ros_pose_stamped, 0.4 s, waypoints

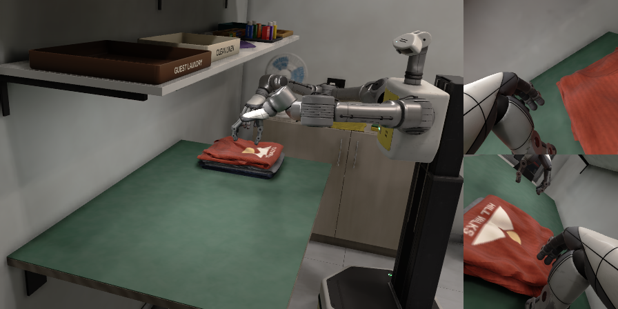R 667 -292 139, 13 10 -99, 48 87 14, 68, tips 12 9 134, 25 93 136, 6 93 135, -12 94 131. L 675 35 169, 13 -1 -99, -99 6 -13, 67, tips 12 -9 134, 25 -93 135, 7 -93 135, -11 -93 132. Base. Camera 618 1802 720, 6 -94 -33, -99 -9 6
right_pose: {position: {x: 0.6673, y: -0.2921, z: 0.1393}, orientation: {x: 0.252, y: 0.964, z: 0.062, w: 0.049}}
right_gripper: {position: 0.0677}
right_thumb: {thumb_x: 0.0118, thumb_y: 0.0091, thumb_z: 0.1341}
right_index: {index_x: 0.0249, index_y: 0.0930, index_z: 0.1358}
right_middle: {middle_x: 0.0064, middle_y: 0.0931, middle_z: 0.1353}
right_ring: {ring_x: -0.0116, ring_y: 0.0936, ring_z: 0.1314}
left_pose: {position: {x: 0.6755, y: 0.0347, z: 0.1689}, orientation: {x: -0.685, y: 0.726, z: -0.048, w: 0.046}}
left_gripper: {position: 0.0674}
left_thumb: {thumb_x: 0.0118, thumb_y: -0.0093, thumb_z: 0.1341}
left_index: {index_x: 0.0248, index_y: -0.0930, index_z: 0.1354}
left_middle: {middle_x: 0.0066, middle_y: -0.0928, middle_z: 0.1350}
left_ring: {ring_x: -0.0115, ring_y: -0.0934, ring_z: 0.1317}
base: {forward: 0.0000, left: 0.0000, turn_left: 0.000}

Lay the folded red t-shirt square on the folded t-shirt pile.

right_pose: {position: {x: 0.6373, y: -0.2814, z: 0.1515}, orientation: {x: 0.356, y: 0.932, z: 0.059, w: 0.023}}
right_gripper: {position: 0.0692}
right_thumb: {thumb_x: 0.0118, thumb_y: 0.0083, thumb_z: 0.1333}
right_index: {index_x: 0.0249, index_y: 0.0938, index_z: 0.1350}
right_middle: {middle_x: 0.0064, middle_y: 0.0933, middle_z: 0.1353}
right_ring: {ring_x: -0.0109, ring_y: 0.0937, ring_z: 0.1314}
left_pose: {position: {x: 0.6484, y: 0.0440, z: 0.1812}, orientation: {x: -0.672, y: 0.737, z: -0.049, w: 0.045}}
left_gripper: {position: 0.0683}
left_thumb: {thumb_x: 0.0119, thumb_y: -0.0091, thumb_z: 0.1341}
left_index: {index_x: 0.0248, index_y: -0.0932, index_z: 0.1354}
left_middle: {middle_x: 0.0066, middle_y: -0.0936, middle_z: 0.1350}
base: {forward: -0.0001, left: 0.0001, turn_left: 0.000}
